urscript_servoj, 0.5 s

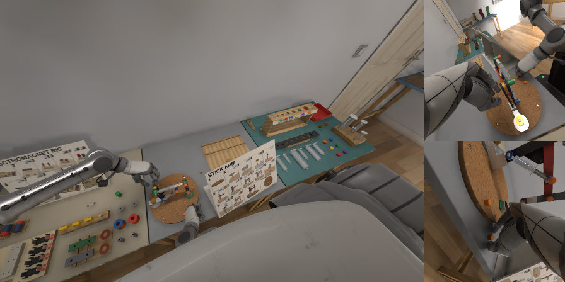R joints -4 7 -75 81 -49 -90 63, 296 -40 15, 7 -56 -83, 99 12 0, 13, tips 15 30 134, 16 71 135, 7 47 74, -11 44 67. L joints 47 54 -69 113 94 -53 -35, 467 130 214, -21 1 -98, 6 100 0, 11, tips 16 -37 134, 25 -64 136, 7 -64 135, -11 -65 131. Torso joints 945. Base. Head -24 52. Camera 122 -29 856, 56 -25 -79, -41 -91 0
servoj([-0.0776, 0.1140, -1.3133, 1.4185, -0.8617, -1.5693, 1.1069]) # right
rq_move(222) # right
set_thumb([0.015, 0.030, 0.134]) # right
set_index([0.016, 0.071, 0.135]) # right
set_middle([0.007, 0.047, 0.074]) # right
set_ring([-0.011, 0.044, 0.067]) # right
servoj([0.8184, 0.9362, -1.2019, 1.9655, 1.6370, -0.9307, -0.6072]) # left
rq_move(229) # left
set_thumb([0.016, -0.037, 0.134]) # left
set_index([0.025, -0.064, 0.136]) # left
set_middle([0.007, -0.064, 0.135]) # left
set_ring([-0.011, -0.065, 0.131]) # left
set_torso([0.945])
set_base([0.000, 0.000, 0.0000])
set_head([-0.4202, 0.9077])

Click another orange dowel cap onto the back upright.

servoj([-0.0778, 0.1412, -1.3175, 1.5242, -0.8389, -1.5816, 1.0490]) # right
rq_move(224) # right
set_thumb([0.016, 0.030, 0.134]) # right
set_middle([0.006, 0.047, 0.080]) # right
set_ring([-0.011, 0.043, 0.071]) # right
servoj([0.8190, 0.9365, -1.2018, 1.9667, 1.6366, -0.9309, -0.6057]) # left
rq_move(228) # left
set_thumb([0.017, -0.037, 0.134]) # left
set_base([0.000, 0.000, -0.0004])
